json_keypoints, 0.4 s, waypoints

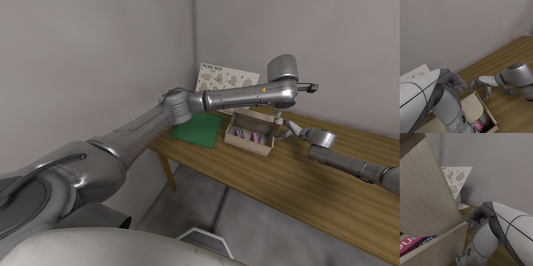R 782 -245 850, 13 55 -82, 92 24 31, 65, tips 12 10 134, 25 91 136, 6 91 135, -12 92 131. L 661 -177 1069, -9 -20 -98, -96 26 4, 87, tips 10 0 134, 25 -103 135, 7 -103 135, -12 -103 132. Base. Head 17 47. Camera 133 21 1440, 64 20 -74, 29 -96 0
{"right": {"points": [766.8, -311.3, 949.4, 743.3, -255.5, 837.5, 821.3, -234.9, 863.5], "thumb": [12.0, 10.3, 134.0], "index": [24.7, 91.0, 135.7], "middle": [6.3, 91.5, 135.5], "ring": [-11.6, 91.9, 131.3]}, "left": {"points": [672.2, -153.4, 1186.5, 609.3, -162.9, 1071.6, 712.4, -190.7, 1067.2], "thumb": [10.2, 0.3, 134.2], "index": [25.0, -102.9, 135.4], "middle": [6.6, -102.8, 135.4], "ring": [-11.7, -102.7, 131.8]}, "base": [0.0, 0.0, 0.000], "head": [0.295, 0.826]}

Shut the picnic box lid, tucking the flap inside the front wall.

{"right": {"points": [747.8, -306.5, 947.8, 725.3, -250.2, 836.0, 803.6, -231.1, 861.9], "thumb": [12.4, 10.2, 134.1], "index": [24.7, 91.1, 135.7], "middle": [6.3, 91.3, 135.5], "ring": [-11.5, 92.1, 131.3]}, "left": {"points": [663.7, -149.8, 1151.2, 605.5, -158.5, 1033.7, 708.4, -188.0, 1033.7], "thumb": [9.7, 0.1, 134.2], "index": [24.9, -103.7, 135.4], "middle": [6.6, -103.2, 135.4], "ring": [-11.7, -102.8, 131.8]}, "base": [0.1, -0.1, 0.000], "head": [0.294, 0.826]}
